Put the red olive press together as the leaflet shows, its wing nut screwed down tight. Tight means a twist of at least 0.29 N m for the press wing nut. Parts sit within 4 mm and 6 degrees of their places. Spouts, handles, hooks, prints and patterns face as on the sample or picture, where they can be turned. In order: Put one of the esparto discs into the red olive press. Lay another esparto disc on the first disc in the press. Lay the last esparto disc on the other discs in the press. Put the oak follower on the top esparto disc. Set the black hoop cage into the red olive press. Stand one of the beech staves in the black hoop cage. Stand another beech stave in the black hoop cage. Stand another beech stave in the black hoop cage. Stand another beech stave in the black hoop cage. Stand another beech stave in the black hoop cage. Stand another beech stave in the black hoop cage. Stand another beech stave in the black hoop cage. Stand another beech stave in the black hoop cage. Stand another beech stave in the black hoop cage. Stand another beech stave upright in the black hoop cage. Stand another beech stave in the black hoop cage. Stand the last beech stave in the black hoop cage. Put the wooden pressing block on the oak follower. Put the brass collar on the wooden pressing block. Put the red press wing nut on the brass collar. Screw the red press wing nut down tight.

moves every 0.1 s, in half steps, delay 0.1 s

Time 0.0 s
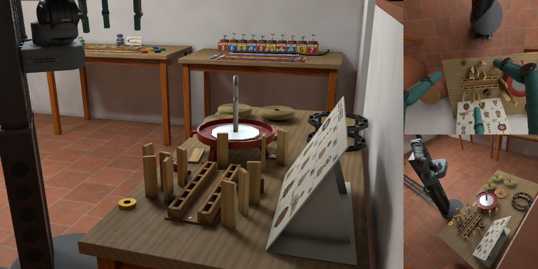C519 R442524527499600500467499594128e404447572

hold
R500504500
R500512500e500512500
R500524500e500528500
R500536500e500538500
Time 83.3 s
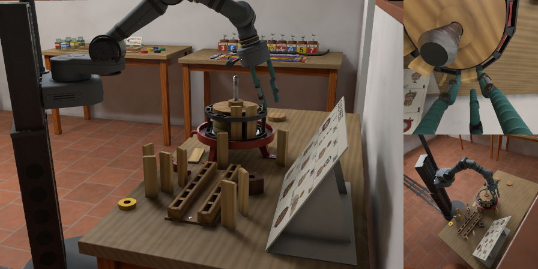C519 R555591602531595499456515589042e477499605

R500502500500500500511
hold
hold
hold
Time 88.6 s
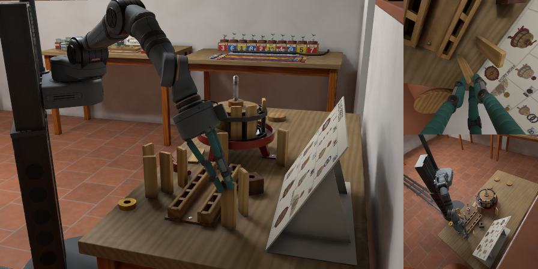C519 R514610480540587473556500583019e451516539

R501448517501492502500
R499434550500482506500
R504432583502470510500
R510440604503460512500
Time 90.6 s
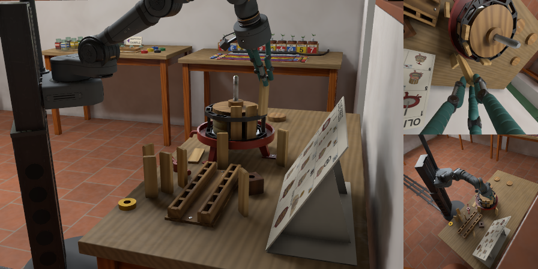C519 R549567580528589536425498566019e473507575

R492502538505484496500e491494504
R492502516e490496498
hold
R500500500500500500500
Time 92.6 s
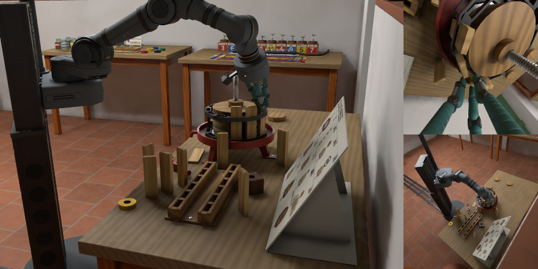C519 R548592590527587542416500554019e473512574

R500502500500500500510
R500502500500500500509
hold
hold
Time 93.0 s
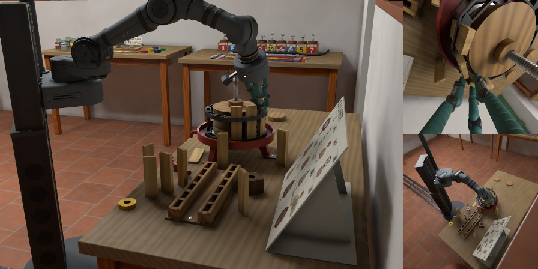C519 R548592589527587542416500554026e473512574

R498486496498500501508
R494464492
R488452470493496499500
R478454437481488495500
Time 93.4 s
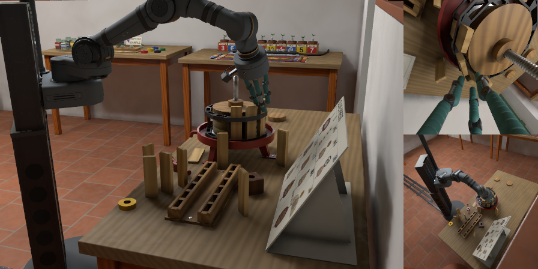C519 R548588589526587542416500554033e473510574

R472470406469480493500
R470496387460474493500
R470516380454470493500
R471526382453468496500
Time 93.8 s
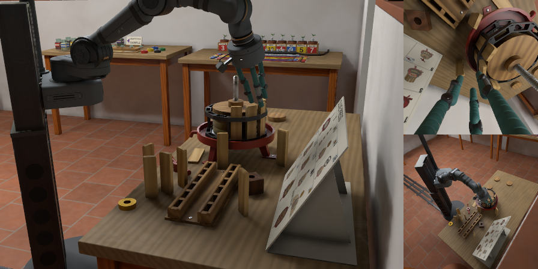C519 R542582569526593526410515540036e467505571

R470528380452468500500
R472530380453468502500
R472532380452468505500
R472532380452468509500e491512482
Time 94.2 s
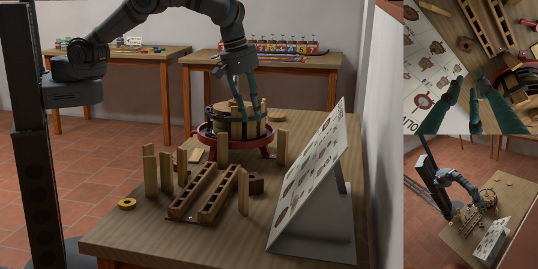C519 R535588543525597499404525509036e464504566

R473532381453470511500e493520479
R473534383455470512500
R475534393459472515500
R480534409465478515500
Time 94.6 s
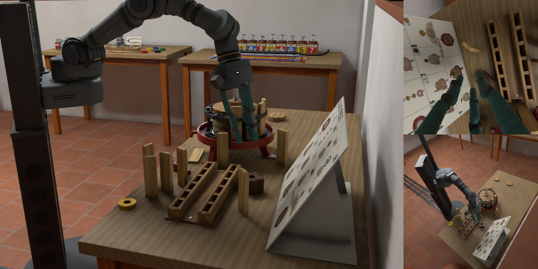C519 R529595516521593471404515477036e462508561

R487530432474484511500
R490524454483490507500
R494514474489496505500
R498506490
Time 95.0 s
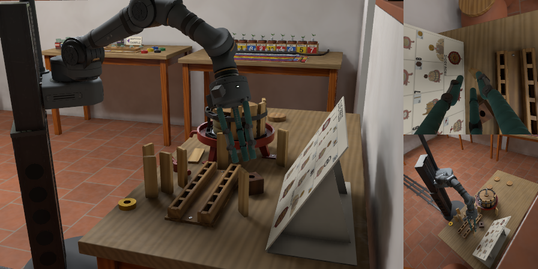C519 R526601501519588456407501463036e463513558

hold
hold
hold
R501520497499500498500
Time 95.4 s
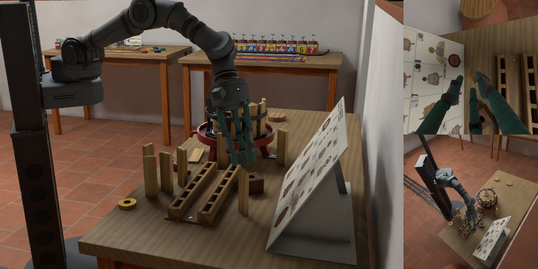C519 R525602499518587454407499462036e464514558

R503538492499502498500
R502540490
R503528492
R500516496
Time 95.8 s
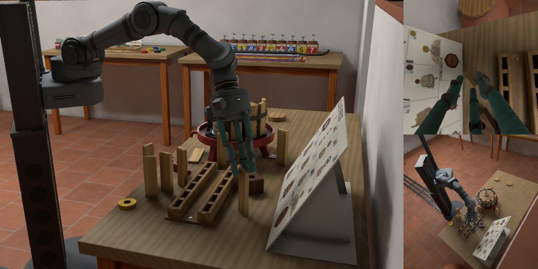C519 R526609498518587454407500463036e465518557

hold
hold
R501500502501500497472
hold
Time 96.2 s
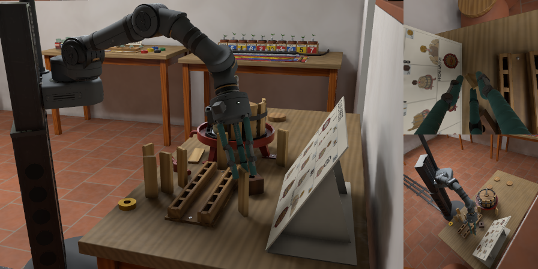C519 R526610498518587454407500463036e465519556

R499500498500500500500
hold
R500500500
hold
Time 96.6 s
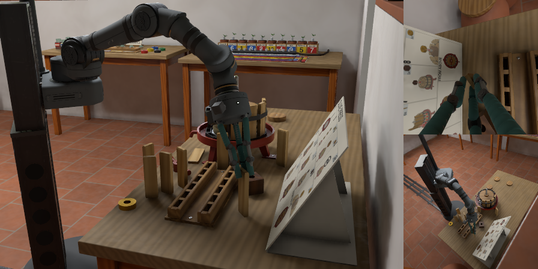C519 R526610498519587454407501463020e465519556

hold
hold
hold
hold
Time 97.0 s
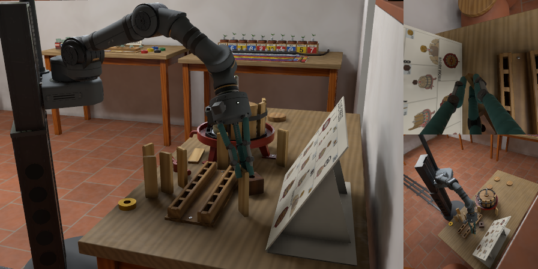C519 R526610498519587454407501463019e465519556

R500476506
R502448516
R505426543
R509420570501498502500
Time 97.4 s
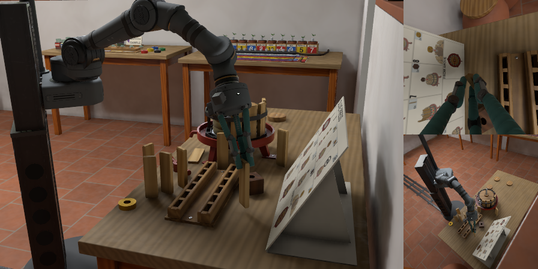C519 R526603500519587454407501463019e464515557

R513422590
R515430600e490454560
R516434606500498500500
R514438607
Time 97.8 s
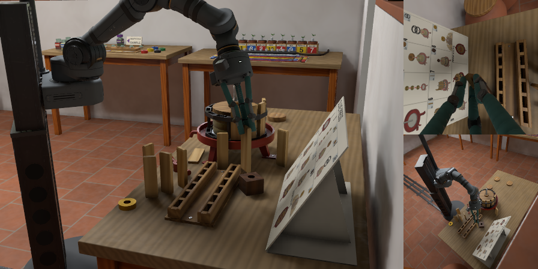C519 R529586520520586454408501462019e462503569

R514442607501498502500
R517442610
R516442608501498502500
R515442609
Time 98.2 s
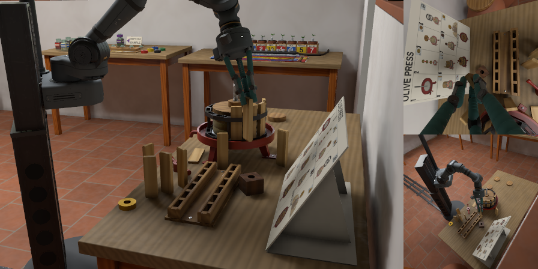C519 R533573543520587454408500460019e460494583

R515444609500498500500
R518448612
R517456614501498502500
R517466614
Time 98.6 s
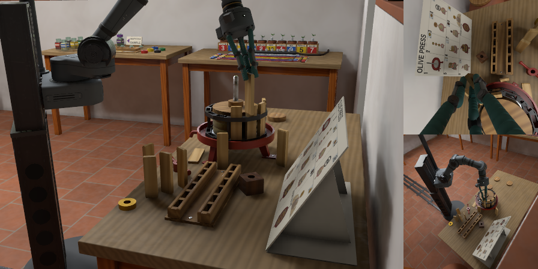C519 R536560568521587455409500459019e461490597

R518480618498498501500e523512566
R519494620498496501500
R523510618500496500500
R528520614
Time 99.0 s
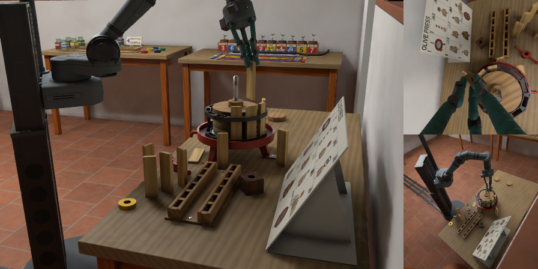C519 R540557594521586455410499456019e466491611

R533530601500498500500
R537534580500496500500
R531532550
R523524525
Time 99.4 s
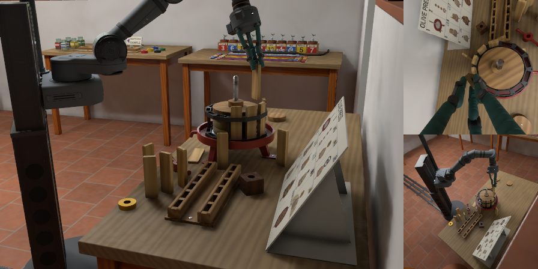C519 R547564614521587455411499455019e474499627

R513510510501496497500
hold
R500500500500500500500
hold
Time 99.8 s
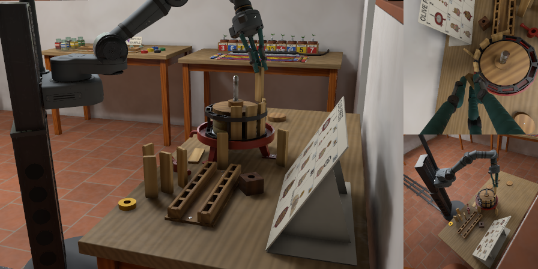C519 R549566616523586455411500454019e476501629

hold
R499510498
R501522497
R501532497
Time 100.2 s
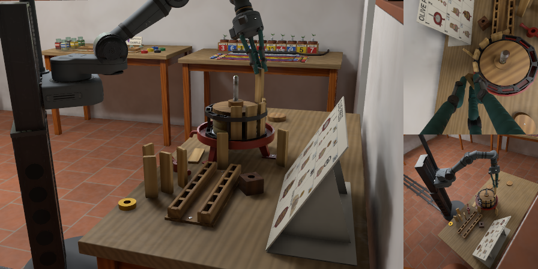C519 R549568616523586455411499454019e477502630

R500542500
R500562500
R500576500e510534492
R500568500
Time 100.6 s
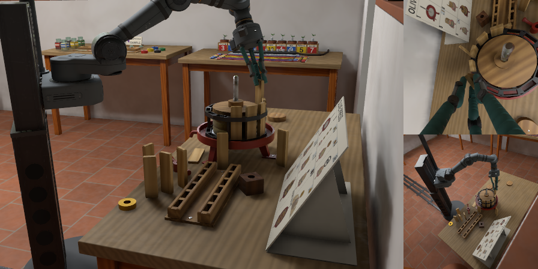C519 R549579616522586455411499454019e478505629

R500550500
R498536501
R500528500
R500516500
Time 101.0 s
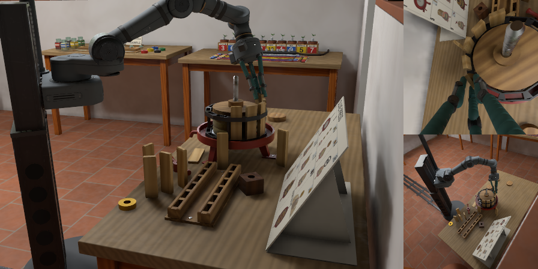C519 R549590616523586455411499454019e479511628

hold
hold
R500500500500500500510
R500500500500500500509
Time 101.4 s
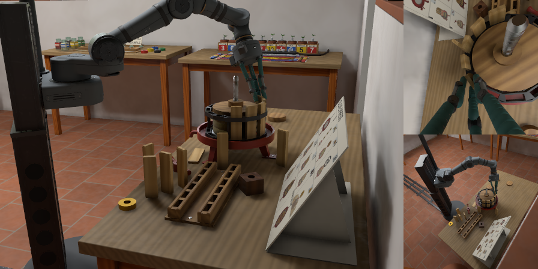C519 R549591616523586455411499454019e479511628

hold
hold
R500496500
R498480505
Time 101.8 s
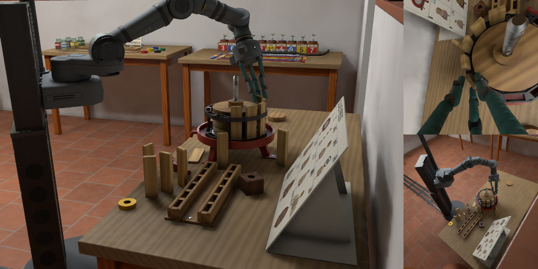C519 R549591616523586455411499454028e479511628

R498462505500498500508
R515456479500494500500
R535464444501490502500
R547490416501486502500
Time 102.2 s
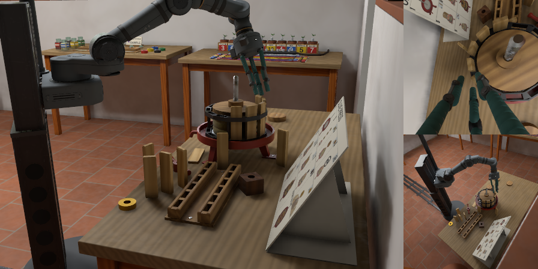C519 R551583613524586456413499451035e479508627

R551516403500482500500
R540540399501484497500
R527558404501484497500e504530427
R516566418499486498500
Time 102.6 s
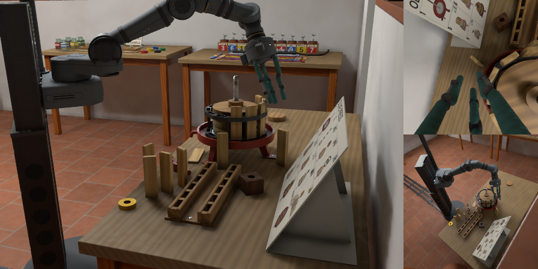C519 R561589592528587460419499441036e482511615

R507564434499490498500
R502548458500492500500
R500532474500494500500
R501516487
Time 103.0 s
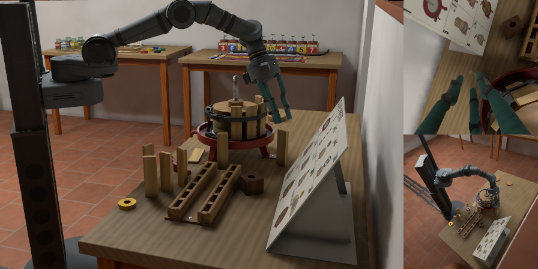C519 R562601580531587462424499436036e483517604

hold
hold
hold
R502520495
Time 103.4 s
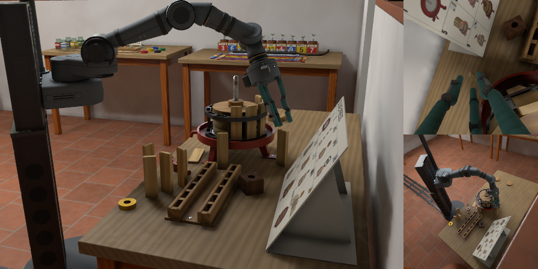C519 R562602579532587462424499435036e483518602

R505538491
R506540493
R507528495
R503516497
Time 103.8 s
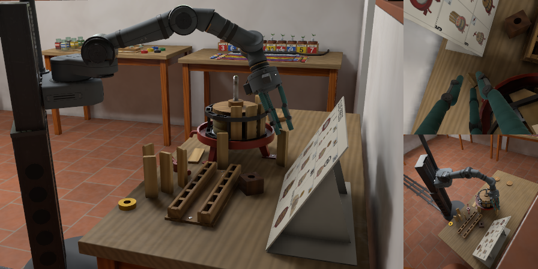C519 R563609577531587462424499435036e485522602

hold
hold
R500500500502500499472
hold
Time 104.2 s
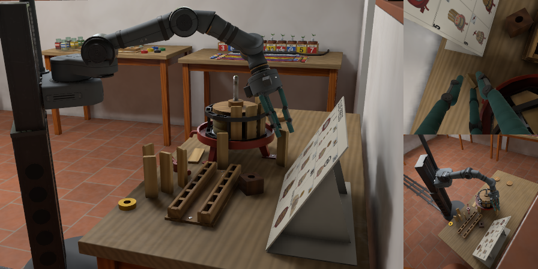C519 R564610577532587462424499435036e485523602

R498500501500500500500
hold
hold
hold
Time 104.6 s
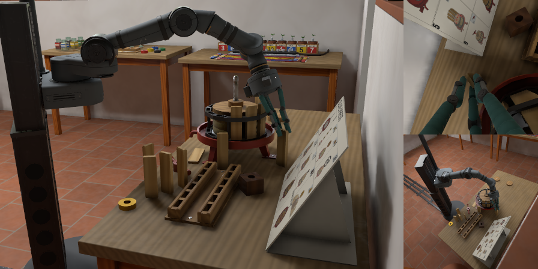C519 R563610577532587462424500435020e485523602

hold
hold
hold
hold
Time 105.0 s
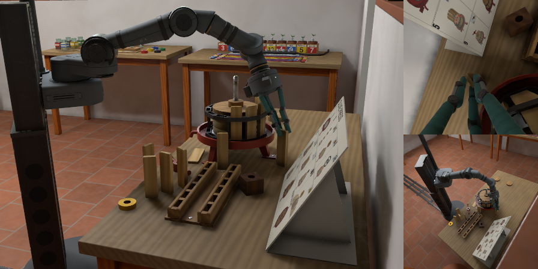C519 R563610577532587462424500435019e485523601

R502476504
R502450510500498500500
R504426531500496500500
R506412552500494500500
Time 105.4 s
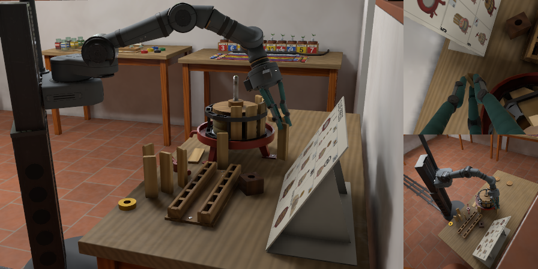C519 R564603579532587463425500434019e484520602

R507412569500490500500
R503418581498488501500e487468542
R495426587498488501500
R486432592501488502500
